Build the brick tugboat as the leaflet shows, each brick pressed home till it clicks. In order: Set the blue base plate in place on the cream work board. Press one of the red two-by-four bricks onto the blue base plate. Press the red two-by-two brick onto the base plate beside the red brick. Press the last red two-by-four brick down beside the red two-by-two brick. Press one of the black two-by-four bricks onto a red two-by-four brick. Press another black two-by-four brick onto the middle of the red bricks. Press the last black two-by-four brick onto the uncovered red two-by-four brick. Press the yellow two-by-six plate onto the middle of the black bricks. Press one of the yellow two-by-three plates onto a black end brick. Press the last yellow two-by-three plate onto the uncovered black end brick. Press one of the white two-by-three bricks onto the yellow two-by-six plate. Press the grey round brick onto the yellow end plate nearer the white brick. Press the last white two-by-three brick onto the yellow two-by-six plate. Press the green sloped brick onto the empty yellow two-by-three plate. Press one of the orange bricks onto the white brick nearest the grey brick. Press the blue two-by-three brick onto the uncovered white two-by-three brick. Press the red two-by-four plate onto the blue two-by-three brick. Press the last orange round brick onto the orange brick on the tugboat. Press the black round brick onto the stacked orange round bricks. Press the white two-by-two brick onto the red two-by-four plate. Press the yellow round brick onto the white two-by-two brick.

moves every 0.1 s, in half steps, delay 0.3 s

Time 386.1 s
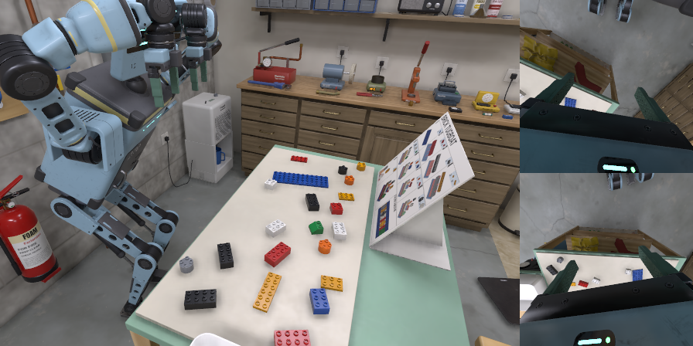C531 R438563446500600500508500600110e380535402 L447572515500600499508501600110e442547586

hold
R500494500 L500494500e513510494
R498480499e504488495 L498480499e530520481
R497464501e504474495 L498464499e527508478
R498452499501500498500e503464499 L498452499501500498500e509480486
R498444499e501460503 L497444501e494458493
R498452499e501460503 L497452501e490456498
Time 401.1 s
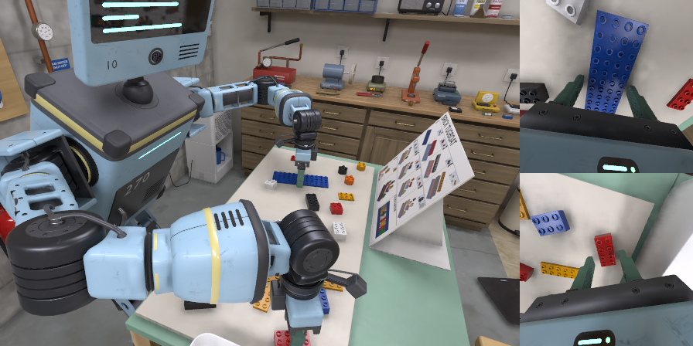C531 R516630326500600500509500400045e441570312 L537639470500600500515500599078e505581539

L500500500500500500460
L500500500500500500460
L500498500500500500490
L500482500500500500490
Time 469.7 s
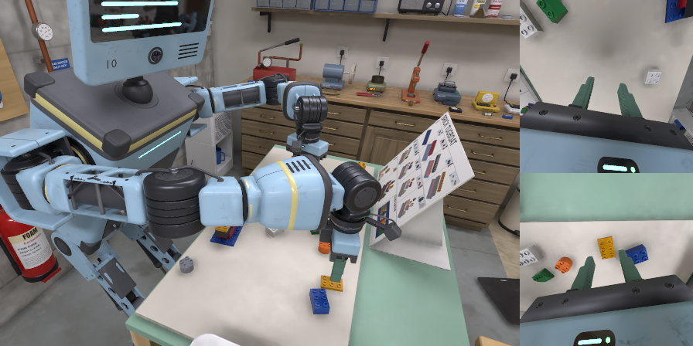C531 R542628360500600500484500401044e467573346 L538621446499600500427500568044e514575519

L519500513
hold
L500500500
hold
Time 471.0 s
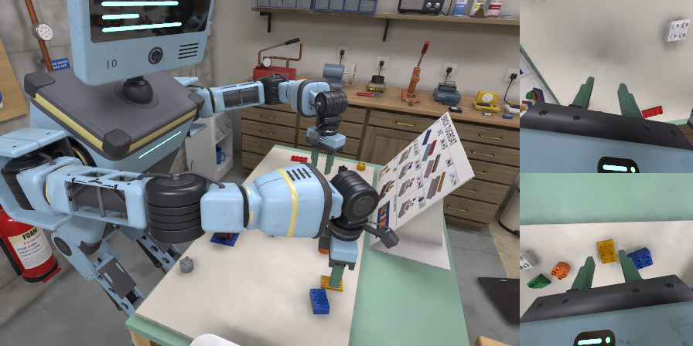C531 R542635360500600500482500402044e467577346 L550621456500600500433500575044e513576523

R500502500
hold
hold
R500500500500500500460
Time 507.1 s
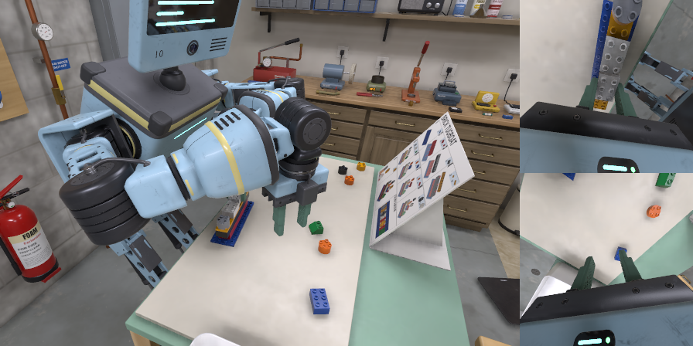C531 R515599360500600500587500550044e446565335 L485624419500600500403500524031e523569485

L497504501
L499512502
L499522502
L499528502
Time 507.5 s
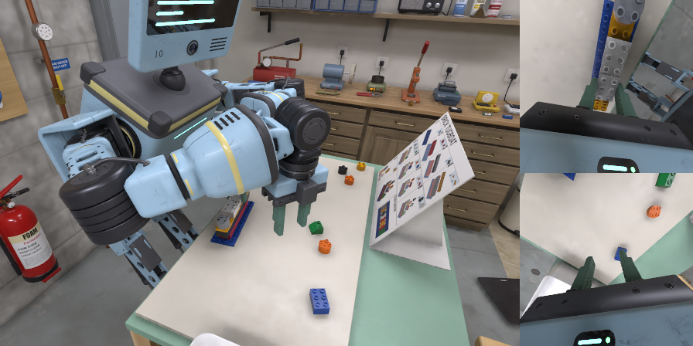C531 R515599360500600500587500550044e446565335 L486625418500600500403500524031e523569485

L499530502
L499532502
hold
hold
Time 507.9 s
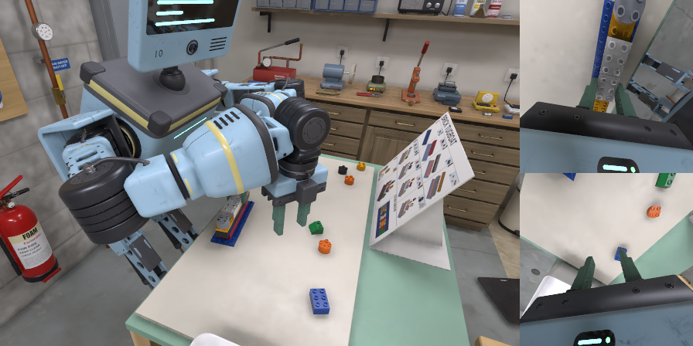C531 R515599361500600500587500550044e446565335 L486626418500600499403501524031e523570486

L499520502
L499510502
L499504502
L499502502502500501513
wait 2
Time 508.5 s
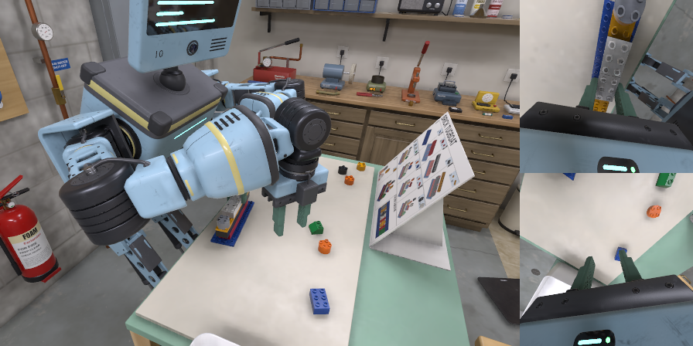C531 R515599360500600500587500550044e446565335 L486626418500600499403500524031e523570486

hold
L500496500
L500482500
L504466501
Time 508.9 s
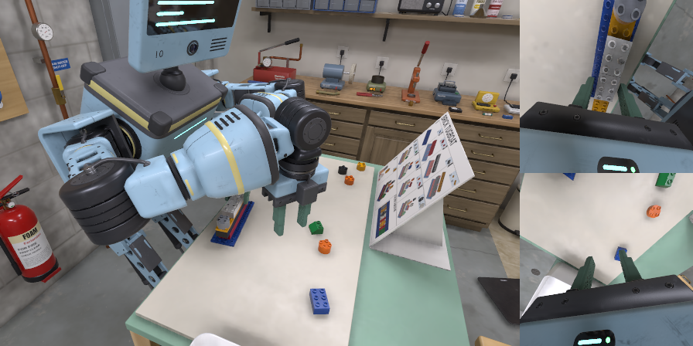C531 R515599360500600500587500550044e446565335 L486626419500600500403500524044e523570486

L516452508500498500500
L532448516500496500500
R505506508500494500500 L558466528500494500500
R511512517500488500500 L579488540500490500500
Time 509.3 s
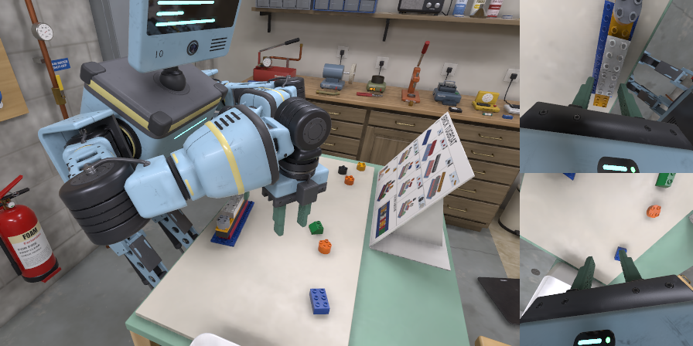C531 R515599360500600500587500550044e446565335 L487619419500600500403500524044e523567487

R519520530500478500500 L590502546500490500500
R523526541500470500500 L591510547500490500500
R525530548500464500500 L592514545500490500500
R527530548500464500500 L592514545500490500500e514510565
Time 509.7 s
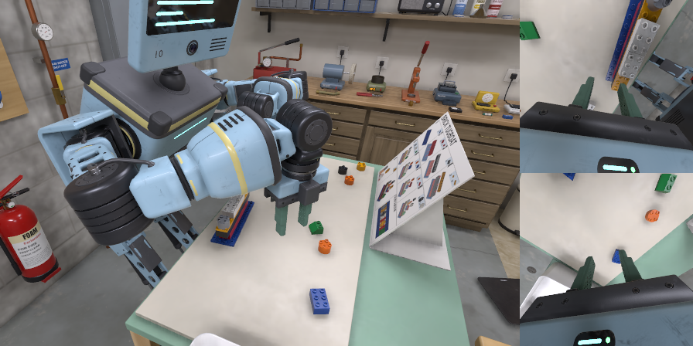C531 R518601364500600500582500558044e449566336 L502615428500600500402500518044e528566500

R528532546500464500500 L592514545500490500500
R528532546500464500500 L592514545500490500500
R527530548500464500500 L592516545500490500500
R527530548500464500500 L591516547501490498500
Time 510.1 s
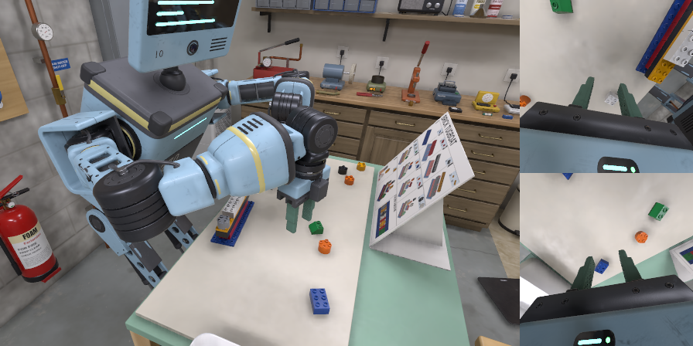C531 R523608374500600500563500577044e456569341 L522618438500600499401500510044e531569514

R527532548500464500500 L590514546501490498500
R528532546500466500500 L590514544500490500500
R528530546500466500500 L590514544500490500500
R528530546500464500500 L592516545500490500500
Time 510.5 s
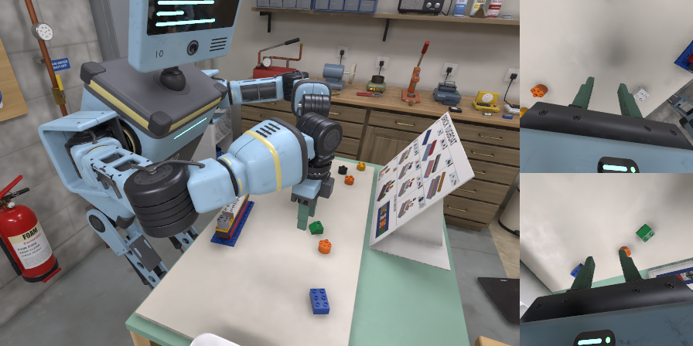C531 R529614385500600500540500592044e463572347 L542621448500600500400500502044e532573524

R525532548502464501500 L592514545501490498500
R526530546500466500500 L590514544501490498500
R526530546500466500500 L587514543500490500500
R526528544500466500500 L577516539500492500500
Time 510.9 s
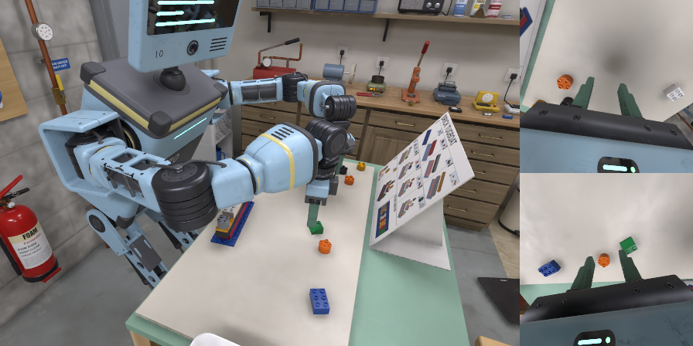C531 R535621395500600500514500599044e470575355 L562624459499600500400499495044e532576529

R519522535500474500500 L554514526501494498500
R511514521501484498500 L529508513
R505508510501492498500 L511504504
R501502503
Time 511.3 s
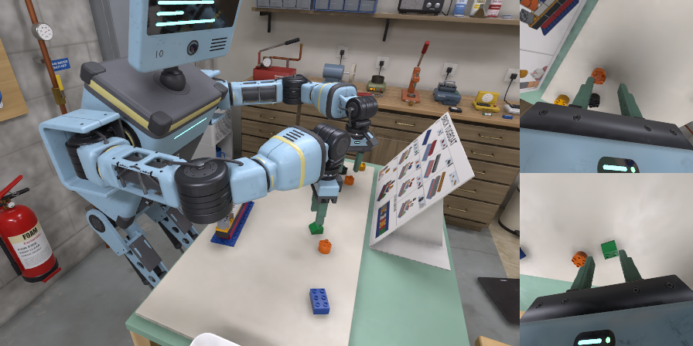C531 R540627404499600500490500600044e476578363 L577628467499600500401499489044e532578529

hold
hold
hold
hold
hold
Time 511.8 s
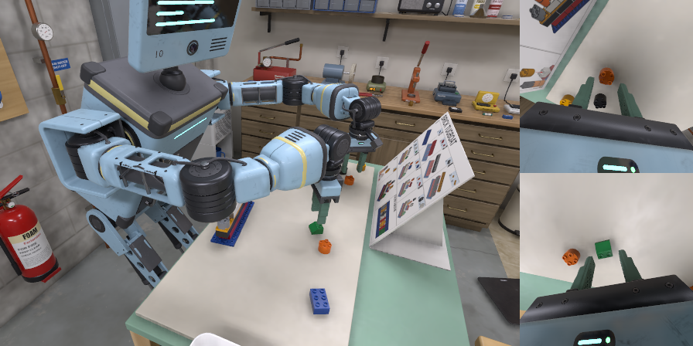C531 R540628406500600500487500599044e476579364 L579628468500600500401500488044e532578528

hold
hold
hold
L501500498
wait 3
R499508497500502500500
R498516495
R498528493500502500500 L500500500
R498538493500502500500e500512496
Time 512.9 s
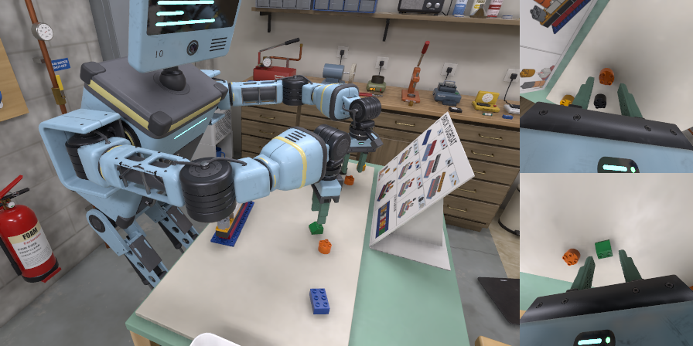C531 R540628406500600500487500599044e476579364 L579628468500600500401500488044e532578528

R499540497 Le501492498
R500532500
R500520500
R500510500
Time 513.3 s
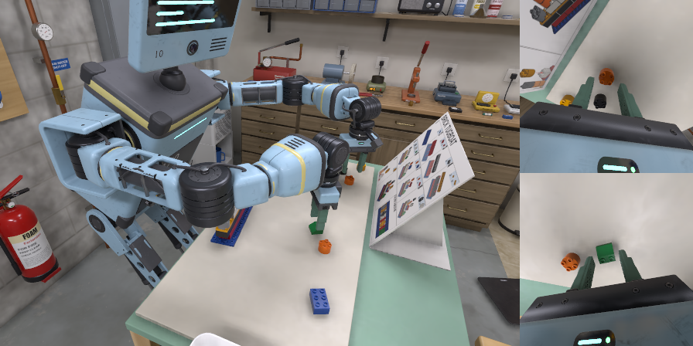C531 R540635404500600500489500599044e476582363 L579628468500600500401500488044e532577528

L500500500
hold
R500500500500502500460
R500500500500502500460
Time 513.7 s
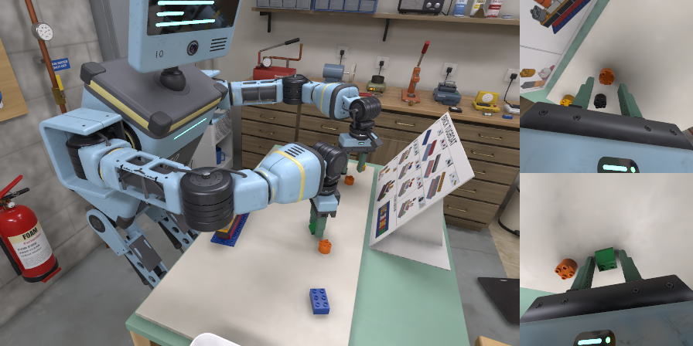C531 R540638404500600500489500599044e476583362 L579628468500600500401500488044e532577528

R500500500500500500460
R500500500500500500490
R500498500500500500490
R498484499500500500490
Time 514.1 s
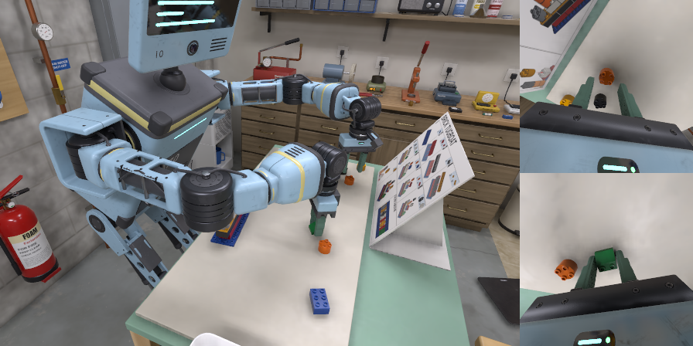C531 R540638404500600500490500599031e476583362 L579628468500600500401500488044e532577528

R497468501500502500500
R490460505500512500500
R481462512500522500500
R473472516499530502500
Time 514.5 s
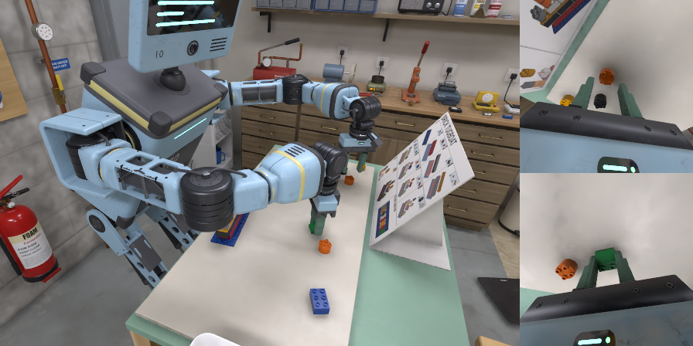C531 R540636404500600500490500599031e476581362 L579628468500600500401500488044e532577528

R468484518500534500500
R465490519500538500500
R465490519500538500500
R467490520500538500500
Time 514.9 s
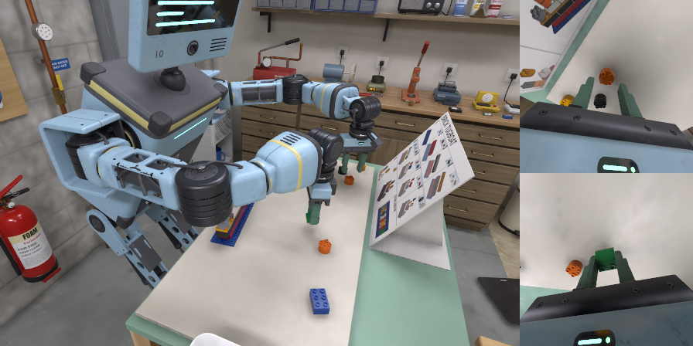C531 R535629407500600500508500600031e474578360 L579628468500600500401500488044e532577528

R467492520502538501500
R465490519502538501500
R465490519500538500500
R467490520500538500500
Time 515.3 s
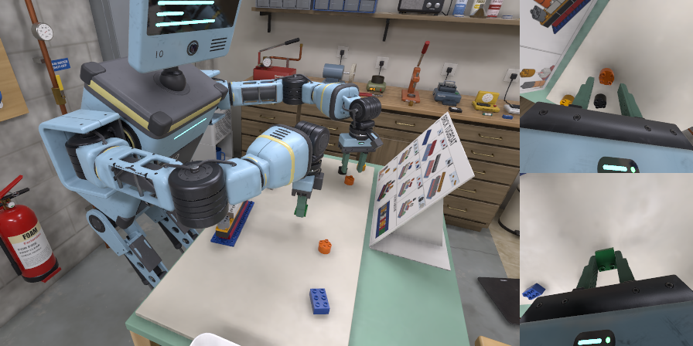C531 R528627411500600500535500594031e473577358 L579628468500600500401500488044e532577528

R467490520500538500500
R468490518500538500500e495484496
R466490517500538500500
R465490519500538500500
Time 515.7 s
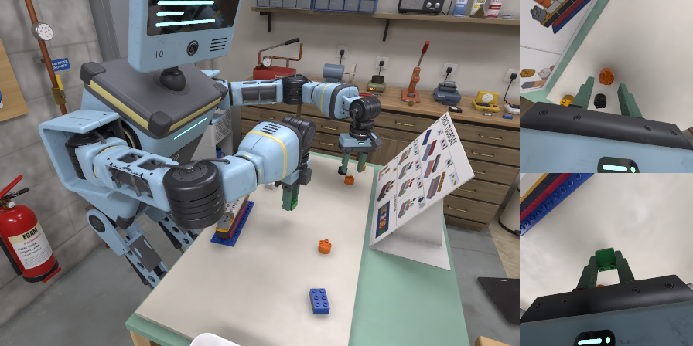C531 R520625415500600500560500580031e471576356 L579628468500600500401500488044e532577528

R465492519500536500500
R467492520499536502500
R467490520502538501500
R467490520500538500500
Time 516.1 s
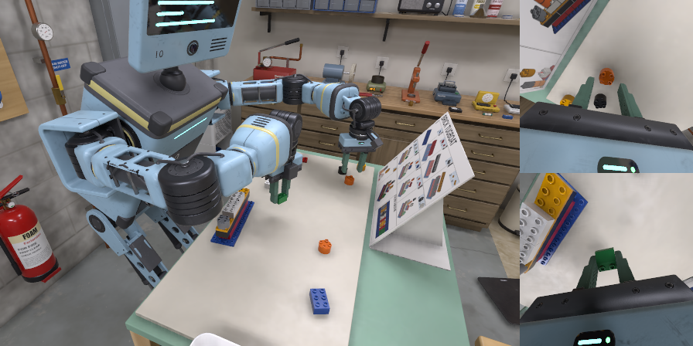C531 R513623419501600500580500559031e470573355 L579628468500600500401500488044e532577528

R465490519500538500500
R465490519500538500500
R467490520500538500500
R467490520500538500500
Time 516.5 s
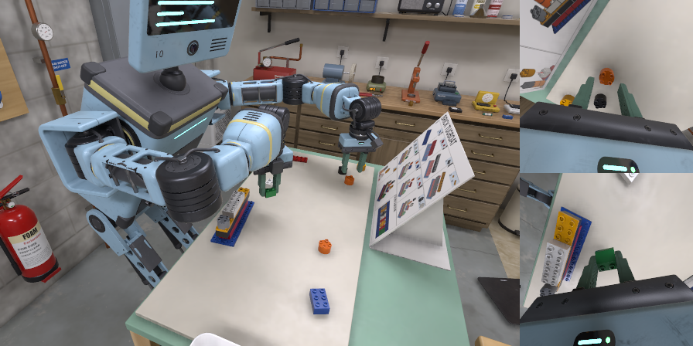C531 R505621423500600500594500535031e470571356 L579628468500600500401500488044e532577528

R465490519500538500500e497476503
R465490519500538500500
R467492520502536501500
R470496517502534501500
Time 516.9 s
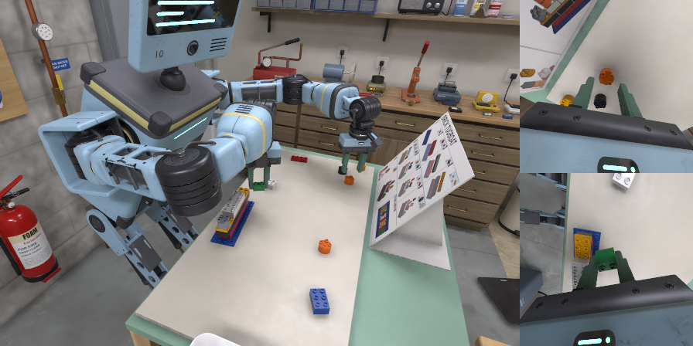C531 R498619428500600500600500507031e470567356 L579628468500600500401500488044e532577528

R475500514500528500500
R484504509500518500500
R492506504500508500500
R498506499
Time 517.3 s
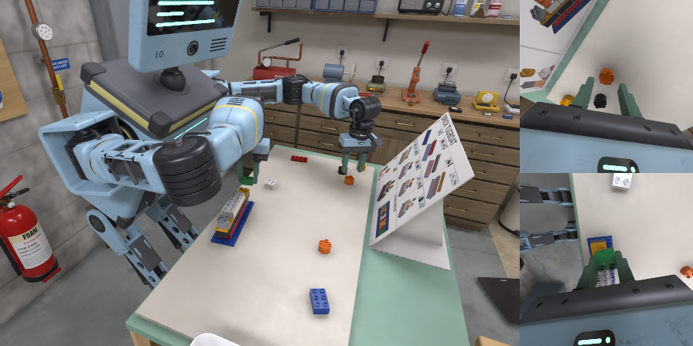C531 R491617431500600500598500480031e470564358 L579628468500600500401500488044e532577528

hold
hold
hold
hold
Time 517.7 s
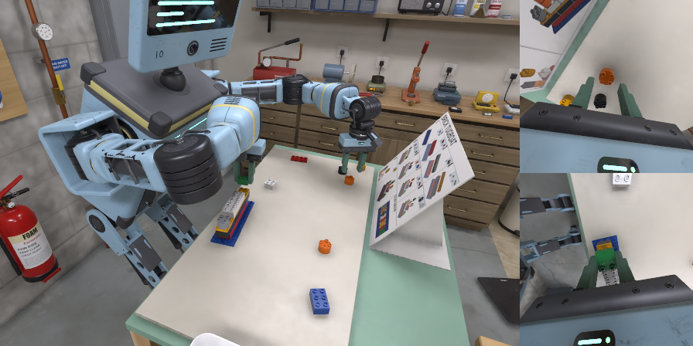C531 R489618432500600500597500475031e470564358 L579628468500600500401500488044e532577528

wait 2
R500512500500502500500 L500508500
R499522497 L500518500
R499526497500502500500 L500530500
R499524497 L500536500
R499518497500502500500 L500536500
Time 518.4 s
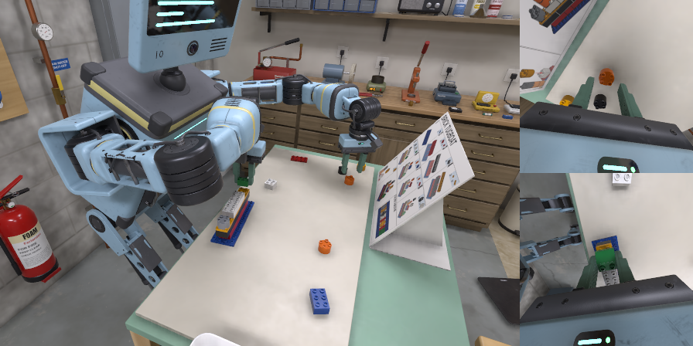C531 R489621432500600500597500474031e470566357 L579630468500600500401500488044e532578528

R500512500 L500530500
R497506501 L500516500
R495504502 L500508500500502500460
R498504499 L500504500499502502460
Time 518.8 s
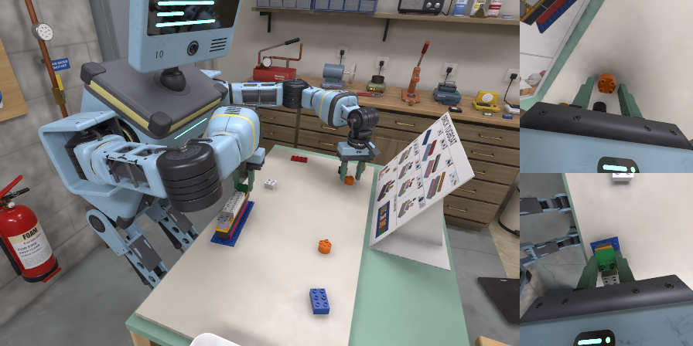C531 R489625431500600500596500473031e471568357 L579637468500600500401500488044e532581528

R502506494 L500502500499500502460
R501514496 L500500500500498500469
R500524500
R500532500
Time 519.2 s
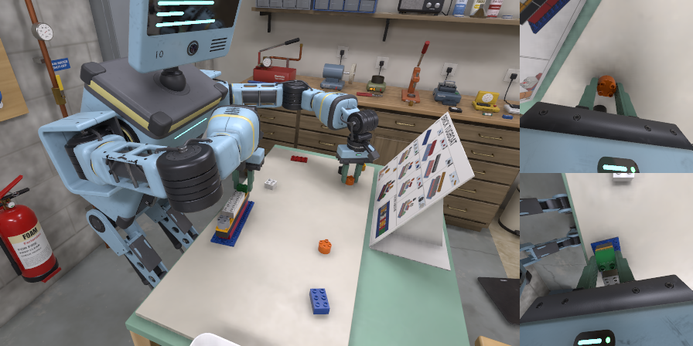C531 R489625431500600501596500473031e470568357 L579638468499600500401499489031e532582528

R500538500
R498540499
hold
hold
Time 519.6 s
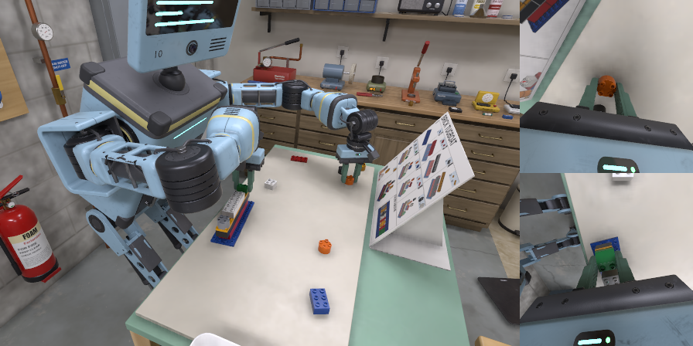C531 R489625431501600500596499472032e471568357 L579638468500600500401500488031e532582528

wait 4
R500518500
R500508500
R502504501
R502502501499500502510
R502502501500500500506
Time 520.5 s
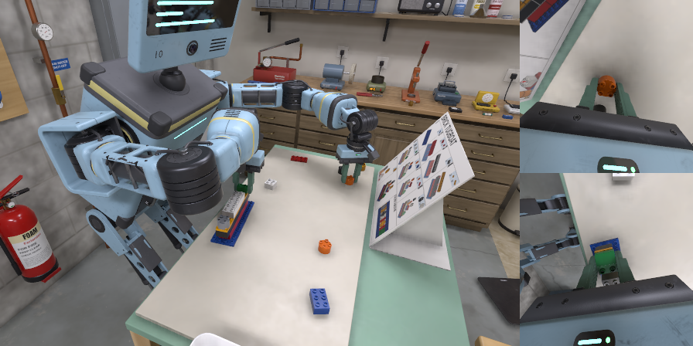C531 R489626432501600500596499473031e471569357 L579638468500600500401500488031e532582528

hold
hold
R500500500
R500492500
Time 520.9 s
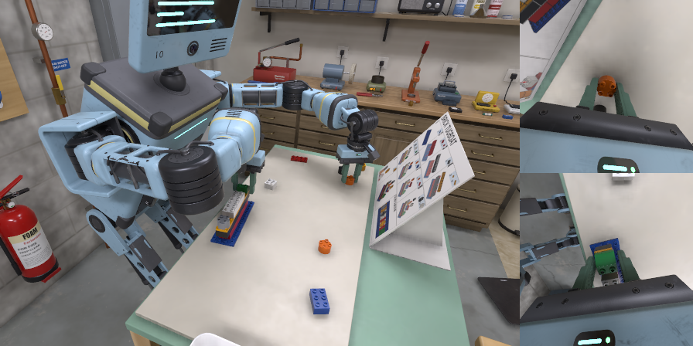C531 R489626432500600500596500473037e471569357 L579638468500600500401500488031e532582528

R500486500
hold
hold
R500500500500500500463
hold
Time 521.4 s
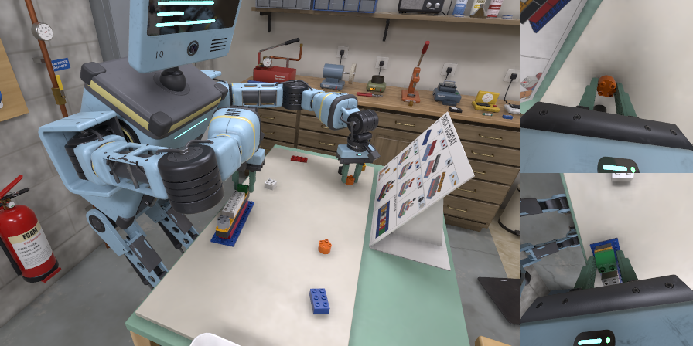C531 R489625432501600500596499473037e471568357 L579638468500600500401500488031e532582528

hold
hold
hold
hold
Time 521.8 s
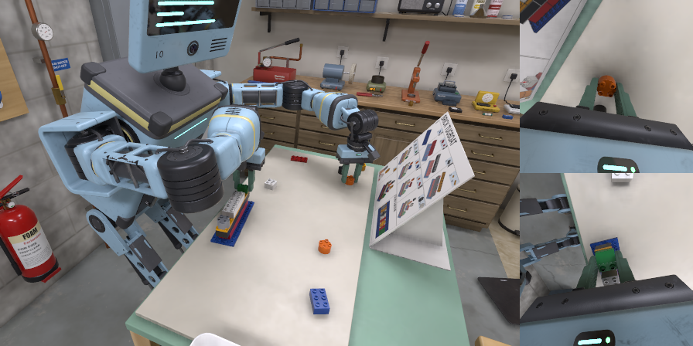C531 R489624432501600500596499473031e471568357 L579638468500600500401500488031e532582528

hold
R500504500
R500506500500498500500
R498504499
hold
R496504500
R493504502
R497504497
R502504494
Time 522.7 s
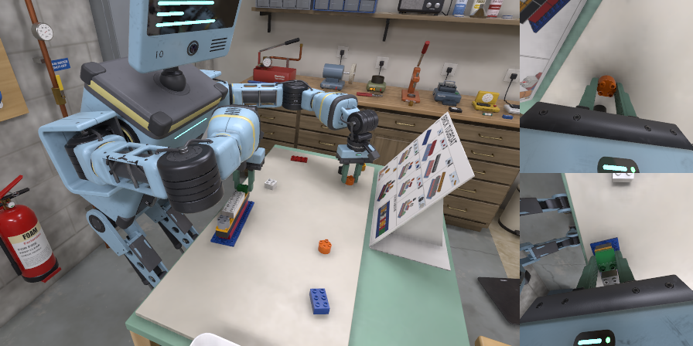C531 R489624432501600500596499473031e471568357 L579638468500600500401500488031e532582528

R501512496
R501522498e502502501
R500526500e503506503
R500530500
